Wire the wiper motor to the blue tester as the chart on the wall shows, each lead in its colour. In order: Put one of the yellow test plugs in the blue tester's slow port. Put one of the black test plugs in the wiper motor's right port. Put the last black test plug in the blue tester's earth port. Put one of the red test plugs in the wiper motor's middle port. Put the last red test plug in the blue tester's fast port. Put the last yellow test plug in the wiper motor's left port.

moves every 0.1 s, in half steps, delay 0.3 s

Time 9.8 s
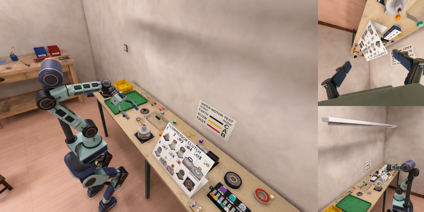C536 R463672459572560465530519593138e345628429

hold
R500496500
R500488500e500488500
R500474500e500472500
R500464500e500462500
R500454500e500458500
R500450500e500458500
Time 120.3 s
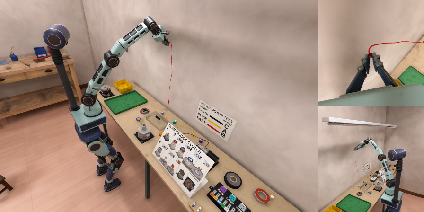C536 R519579580547559566502574432012e422593512

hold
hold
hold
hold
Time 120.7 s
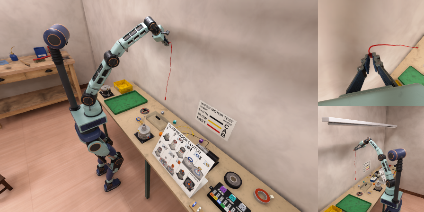C536 R519579580547559566502574432012e422593512

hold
B500498500
B499495500
B498492500
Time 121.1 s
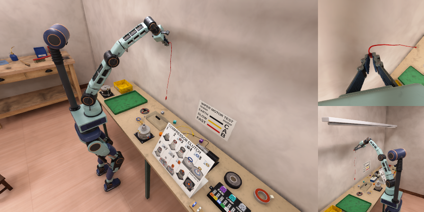C536 R519579580547559566502574432012e422593512

B498489500
B498487500
B497484500
B497482499
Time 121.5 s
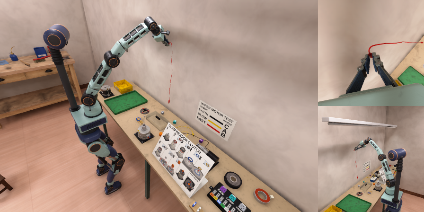C536 R520579579547559565502574432012e423593510

B496479499
B496476500
B495474500
B495472499
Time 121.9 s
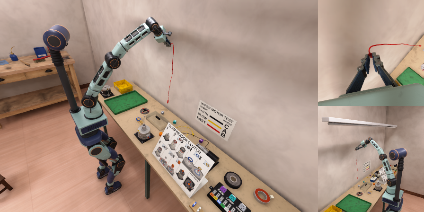C536 R523579572548559565502574432012e426593504

B494470499
B494469500
B494467500
B494465499
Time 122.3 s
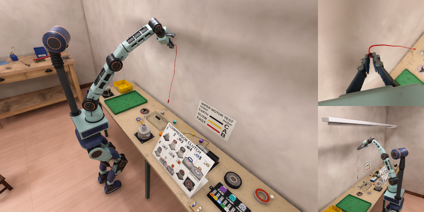C536 R529579562548559565502574432012e431593494

B494464499
B494464500
B493462500
B493461499
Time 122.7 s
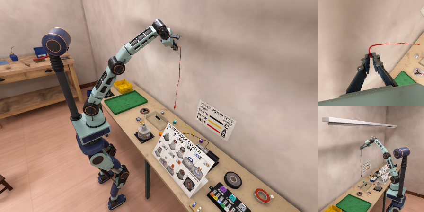C536 R535579551548559565502574432012e438593480

B493461499
B493461499
B493461500
B493461500
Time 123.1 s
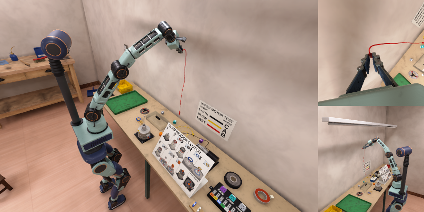C536 R544579533548559565502574432012e446593465

B493462499
B493462499
B493463499
B493465500
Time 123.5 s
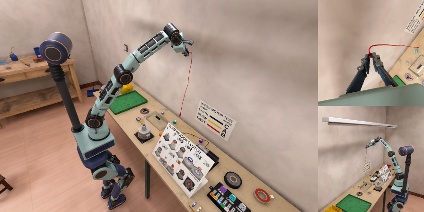C536 R552579517548559565502574432012e454593450

B494465500
B494466499
R502500499 B494468499
B495470500
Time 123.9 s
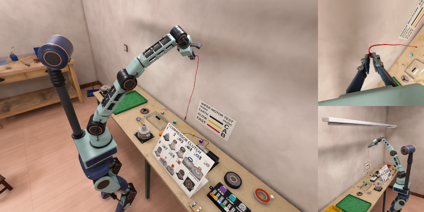C536 R559579504548559565501574433012e462593435

B495472500
B495475499
B496477499
B497479500
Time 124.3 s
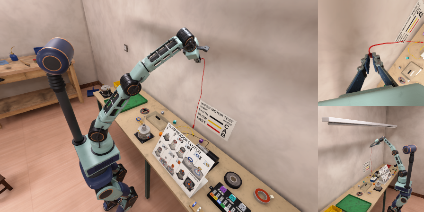C536 R567579489548559565501574433012e469594422

B497482500
B497484500
B497487500
B498490500
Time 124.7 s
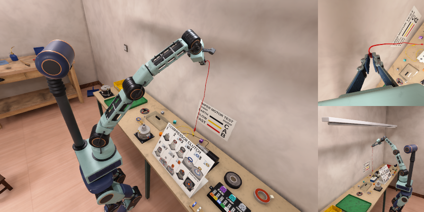C536 R571579480548559565501574433012e474594412

B499493500
B499495500
hold
B500498500
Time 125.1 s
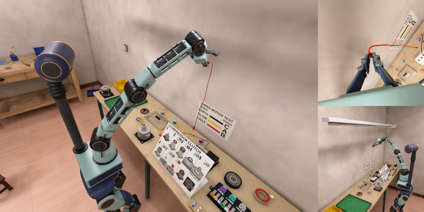C536 R575579474548559565501574433012e476594407

B501495500
B502491500
B502488499
B502484499
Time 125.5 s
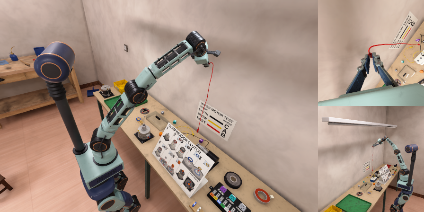C536 R575579473548559565501574432012e477594406

B503481500
B504478500
B504475500
B504473500
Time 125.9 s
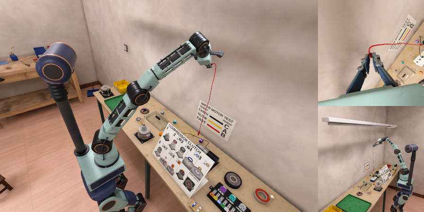C536 R579579469548559565501574432012e481594402

B504470500
B505468500
B506466500
B506465500
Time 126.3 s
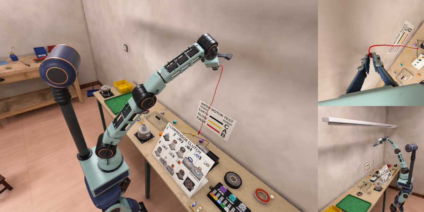C536 R587579462548559565501574432012e489594395

B505464500
B505463500
B506462500
B506462500
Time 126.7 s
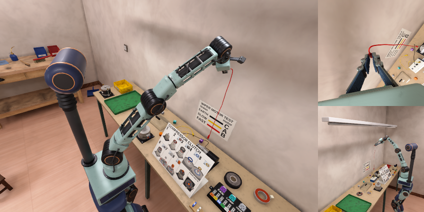C536 R598579451548559565501574432012e500594384

B506462500
B506463499
B506463499
B506464500
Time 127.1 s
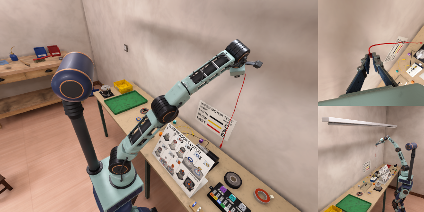C536 R610579440548559565501574432012e512594372

B506465500
B505467500
B505469500
B505471500
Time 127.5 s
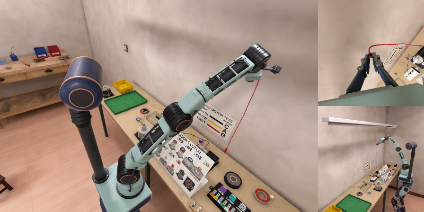C536 R622579428548559565501574432012e524594361

B504473500
B503476500
B503480500
B503482500
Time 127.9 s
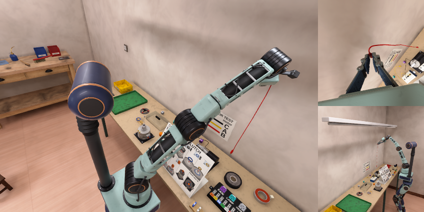C536 R633579418548559565501574432012e534594351

B502485500
B502489500
B501493500
B501496500
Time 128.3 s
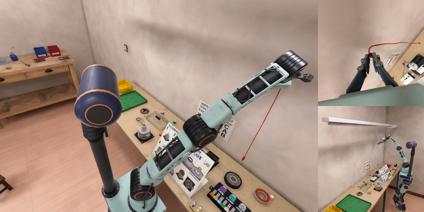C536 R639579412548559565501574433012e541594344

hold
hold
hold
hold
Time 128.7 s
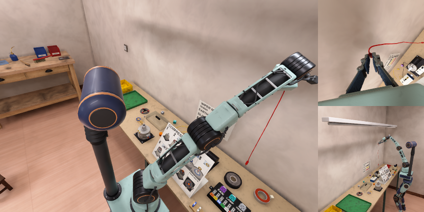C536 R642579409548559565501574432012e544594342

hold
hold
hold
hold
